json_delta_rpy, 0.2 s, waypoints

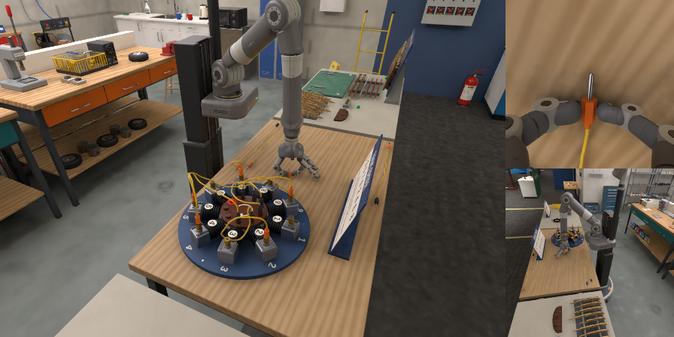R 397 -132 844, 3 1 -100, 95 30 3, 14, tips 0 -21 158, 30 124 157, 0 17 160, -30 122 159. Base. Camera 571 -1275 1644, -25 79 -56, 96 29 0

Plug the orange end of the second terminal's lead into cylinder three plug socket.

{"arm": {"position": {"x": 0.0, "y": 0.0, "z": 0.1}, "grip": 0.05, "thumb": {"thumb_x": 0.0, "thumb_y": 1.8, "thumb_z": -0.1}, "index": {"index_x": 0.0, "index_y": -0.3, "index_z": 0.7}, "middle": {"middle_x": 0.0, "middle_y": -4.4, "middle_z": 0.0}, "ring": {"ring_x": 0.0, "ring_y": 3.1, "ring_z": -2.7}}}
